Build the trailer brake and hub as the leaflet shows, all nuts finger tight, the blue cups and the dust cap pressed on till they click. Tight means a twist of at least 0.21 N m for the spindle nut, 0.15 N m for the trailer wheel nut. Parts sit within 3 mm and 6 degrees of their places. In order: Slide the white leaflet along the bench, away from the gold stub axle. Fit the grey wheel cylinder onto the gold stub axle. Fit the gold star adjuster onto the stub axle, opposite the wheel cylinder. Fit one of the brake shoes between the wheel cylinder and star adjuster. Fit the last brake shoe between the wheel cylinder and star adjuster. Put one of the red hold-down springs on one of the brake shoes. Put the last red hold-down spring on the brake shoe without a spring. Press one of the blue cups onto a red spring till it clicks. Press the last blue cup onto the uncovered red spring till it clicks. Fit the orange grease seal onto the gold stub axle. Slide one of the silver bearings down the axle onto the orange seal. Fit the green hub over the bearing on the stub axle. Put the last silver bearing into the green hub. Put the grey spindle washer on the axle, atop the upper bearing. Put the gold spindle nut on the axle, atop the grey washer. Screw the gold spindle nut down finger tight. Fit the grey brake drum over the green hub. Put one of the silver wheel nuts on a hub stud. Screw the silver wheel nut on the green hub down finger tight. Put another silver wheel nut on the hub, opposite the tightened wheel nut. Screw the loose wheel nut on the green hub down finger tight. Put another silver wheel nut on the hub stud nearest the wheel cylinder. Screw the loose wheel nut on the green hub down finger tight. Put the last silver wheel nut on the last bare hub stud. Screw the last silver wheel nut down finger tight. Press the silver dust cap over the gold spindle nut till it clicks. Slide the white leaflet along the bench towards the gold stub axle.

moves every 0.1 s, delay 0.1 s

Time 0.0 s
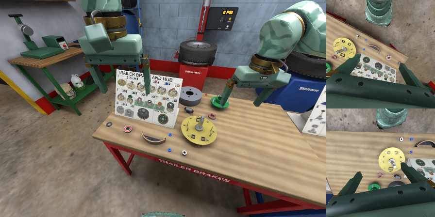C543 R570563325500600500400500501110e623518276 L477542312500600500400500502110e410493285 E502544

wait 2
L500500501501500499500
L501500504502500498500
R500499499 L502500507503500497500
R500499499 L503500511505500496500e497501499
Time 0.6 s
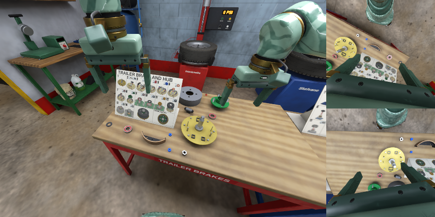C543 R570563325500600500400500501110e623518276 L477542313502600502400502502110e410494285 E502544

L503500514507500495500e495500497
L504500517509500494500e494502498
L505499520510501492500e492504498
L505497524512502491500e491505498
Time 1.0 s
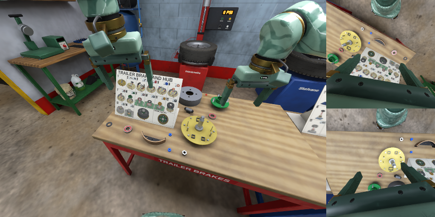C543 R570563325500600500400500501110e623518276 L479542320510599512400510503110e408495285 E502544

L505494527515502491500e489507498
L506492530517503490500e489506497
L506489533519504490500e488507497
L505485535521506489500e486509496
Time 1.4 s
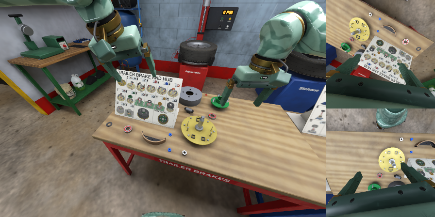C543 R570563325500600500400500501110e623518276 L481540332524592532403522510110e404497284 E502544

L505480535524507489500e484510495
L504475535526509490500e485510495
L504469532529510491500e485511495
L503465529531511493500e484511494
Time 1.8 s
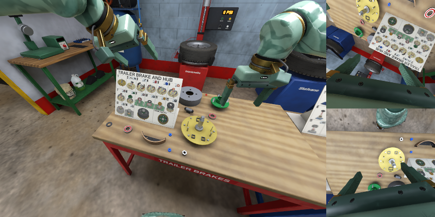C543 R570563325500600500400500501110e623518276 L483531347540571557409528530110e399501282 E502544

L502461524533513494500e484511493
L501458518536515496500e483513492
L501457509538516498500e483513491
L501457500539517500500e483513490
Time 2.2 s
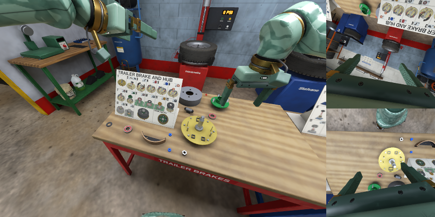C543 R570563325500600500400500501110e623518276 L484515357557535574419512557110e392505279 E502544

L502458490540518503500e485513491
L504461479541519506500e485512490
L507464468542520508500e487510490
L510471457542521510500
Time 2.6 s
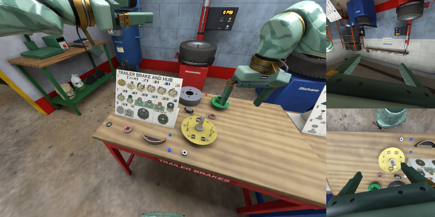C543 R570563325500600500400500501110e623518276 L486498351575499566437468571110e386510275 E502544

L512481449542523512500
L511492444541524515500e491507492
L508506442539524518500
L504520443537523520500
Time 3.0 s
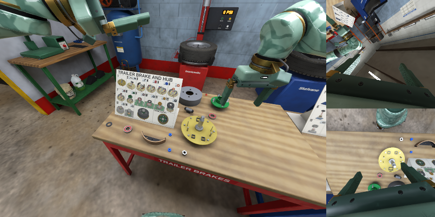C543 R570562325500600500400500501110e623518276 L490492330594486532471420552110e382512271 E502544

L498530447536523522500e493505492
L492541452533523524500e493505492
L485549460530521526500e494504492
L479552467528520527500e494504492
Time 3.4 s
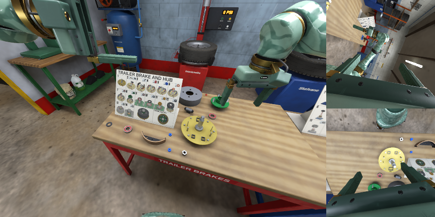C543 R570563325500600500400500501110e623518276 L489506309599512499512401508110e378514267 E502544

L472554475525519528500e495505494
L466554482522517529500e495505494
L461551489519514529500
L457546494516512529500
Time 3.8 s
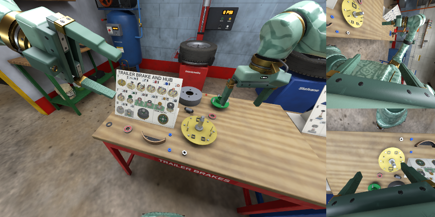C543 R570563325500600500400500501110e623518276 L477529299584552487546417468110e376517263 E502544

L455541497513510529500e496501493
L454535500511508528500e496504495
L453529502509505526500e497504495
L454524503507503524500e497501493
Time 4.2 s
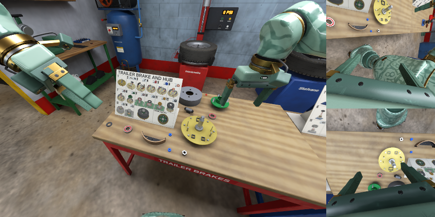C543 R570563325500600500400500501110e623518276 L458545299556582490568448448110e374519260 E502544

L457519503506502523500e497501494
L460514503505501521500e499501497
L464510502503499519500e498502497
L467507501502498516500e499501497
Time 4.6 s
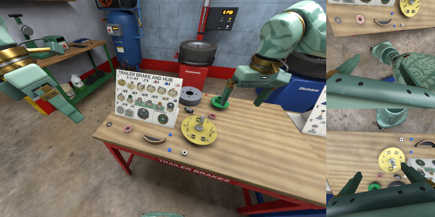C543 R570563325500600500400500501110e623518276 L440553300528596496579474444110e372520257 E502544

L471505500502498514500e498502496
L475503500502497513500e499502498
L479502500501497511500e499502499
L483501499501497508500
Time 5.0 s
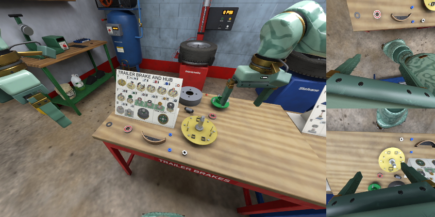C543 R570562325500600500400500501110e623518276 L428555300509600499584492447110e371521255 E502544

L487500499501498506500
L490500499501499505500
L494500499500499504500
L497500499
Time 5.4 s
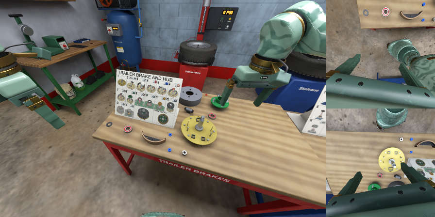C543 R570563325500600500400500501110e623518276 L423555300501600500586499449110e371521254 E502544

hold
hold
L500499500
R500496499e500495499 L500495500e500502503
R500488499e499486497 L500488499e500501505
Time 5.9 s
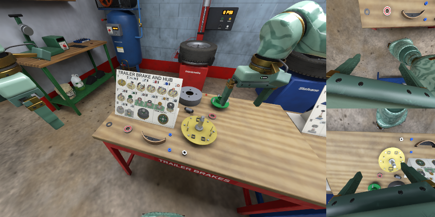C543 R570563325500600500400500501110e623518276 L422555300500600500586500449110e371521254 E502544

R500481499e498479496 L500482498e501495504
R500480499e497478496 L500481498e501491504
R500484500e498480497 L500484500e501491503
Re498488499 Le500497503
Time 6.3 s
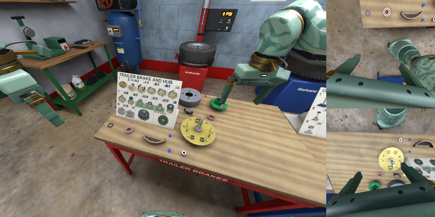C543 R570562326500600500400500501110e622515276 L422554301500600500586500449110e371524257 E502544

L500498501
R500501500
hold
hold
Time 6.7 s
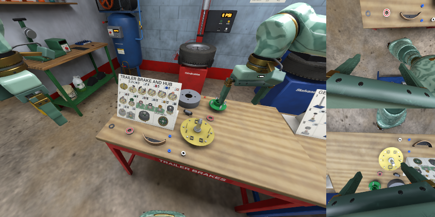C543 R570563328500600500400500501110e622516277 L423556303500600500586500449110e371528259 E502544

hold
L500500499 E498509
E494522
E492529
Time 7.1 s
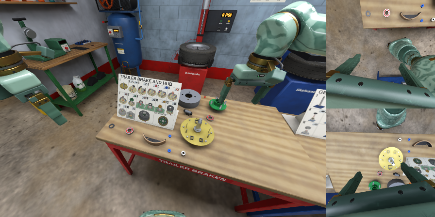C543 R570563328500600500400500501110e622516277 L422555303500600500586500449110e371528259 E502544

E493523
hold
hold
hold
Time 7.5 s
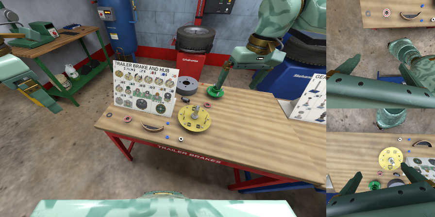C549 R567561331500600500400500498110e620514282 L420553302500600500588500452110e370526257 E500550

hold
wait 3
B502498498
B506496495
B510494492
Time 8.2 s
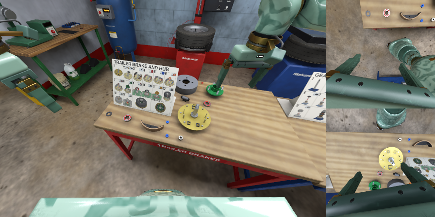C549 R567560331500600500400500498110e620514283 L420553302500600500588500452110e371525257 E500550

B514491489
B517488485
B520486483
B523484481
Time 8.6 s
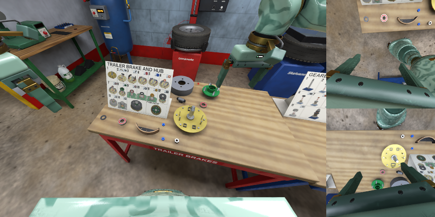C549 R567561331500600500400500498110e621514282 L420553302500600500588500452110e371525257 E500550

B525482479
B527481477
B528480476
B529480475
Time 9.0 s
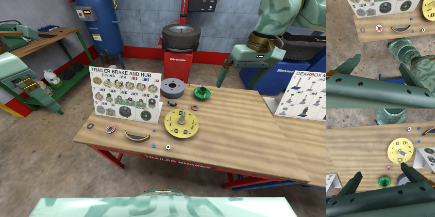C549 R567561331500600500400500498110e620514282 L420553302500600500588500452110e371525257 E500550

B529480475
B528480476
B527481477
B525482478
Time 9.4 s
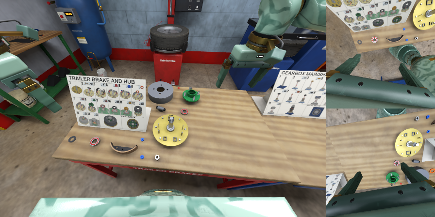C549 R567561331500600500400500498110e620514282 L420553302500600500588500452110e370525257 E500550

B523484480
B521486483
B518488485
B514490488
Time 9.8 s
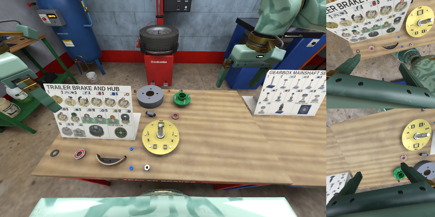C549 R567561331500600500400500498110e620514282 L420553302500600500588500452110e370525257 E500550

B510492491
B506495495
hold
hold
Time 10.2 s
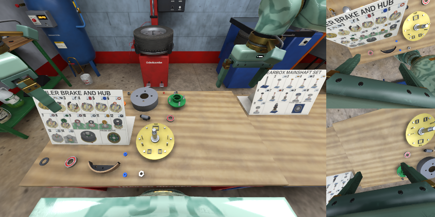C549 R567561331500600500400500498110e620514282 L420553302500600500588500452110e370525257 E500550

hold
hold
hold
hold
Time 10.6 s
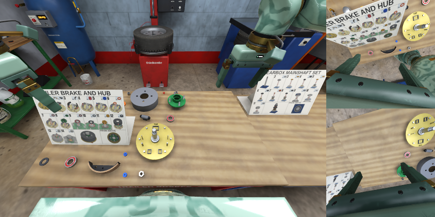C549 R567561331500600500400500498110e620514282 L420553302500600500588500452110e370525257 E500550

hold
L503503507497489500460
L507506516495478501460
L510509523493471502460
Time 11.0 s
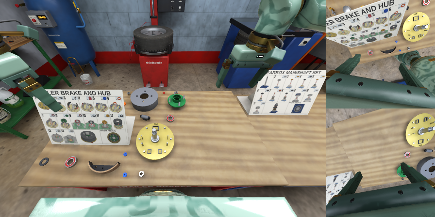C549 R567560331500600500400500498110e620514283 L421554303500600498590499457102e371525259 E500550

L511510525492468503468
L510510525492467504500
L510510525492467505500
L511510525493467506500e519496527
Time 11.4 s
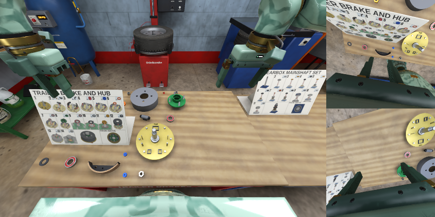C549 R567561331500600500400500498110e620514282 L425558313500599486600500501040e377526271 E500550

L511509526493467507500e521492526
L511509526493467508500e522494524
L510509526493467509500e524494525
L510510525493468510500e527495525
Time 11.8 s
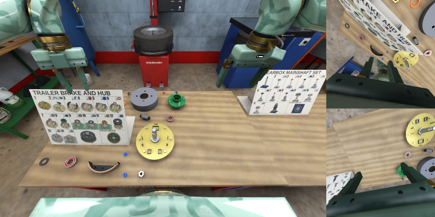C549 R567561331500600500400500498110e620514282 L429561323500597475590511542040e386524282 E500550

L511509526492468511500e530495524
L511508526493468512500e534497526
Re500500500 L511509525493469513500e537496524
L510509525493470514500e541497523
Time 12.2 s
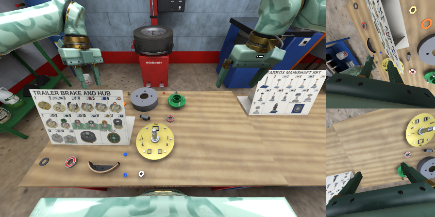C549 R567561331500600500400500498110e620514282 L434566336500592462552532579040e399522293 E500550

L510508525493471515500e547501523
L508511521494476513500e545504519
L506512515496483510500e537507514
L503507508499491505500e521504508
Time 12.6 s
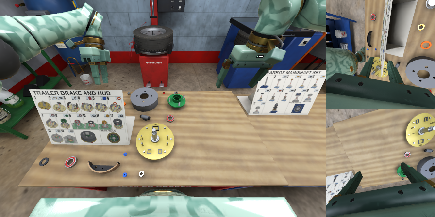C549 R567561331500600500400500498110e620514282 L438570346500587451509549587040e418522303 E500550

L501502503500497502500
L499500500
hold
L500501499
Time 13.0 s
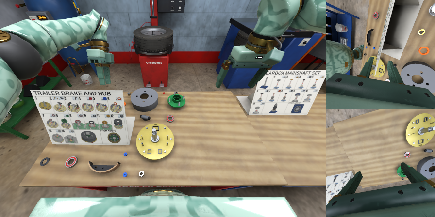C549 R567561332500600500400500498110e620514283 L439573348500586450499550586040e424524305 E500550

L500510494
L499520488
L499525485
L500522487
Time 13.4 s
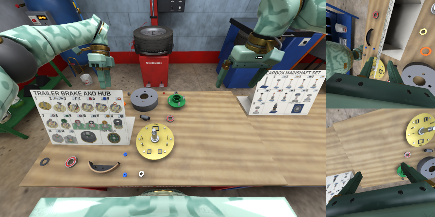C549 R567561332500600500400500498110e620514282 L438576347500586450500550586040e419526304 E500550

L501513492
hold
hold
L499499499500500499460
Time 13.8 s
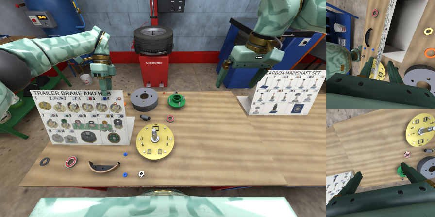C549 R567561332500600500400500498110e620514282 L439584342500587450500550587040e413530302 E500550

hold
hold
hold
L501501500
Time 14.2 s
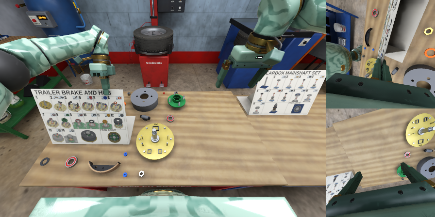C549 R567561332500600500400500498110e620514283 L438583342500587450500550587002e413530302 E500550

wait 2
L493499500
L484498500
L474497500
L469498499
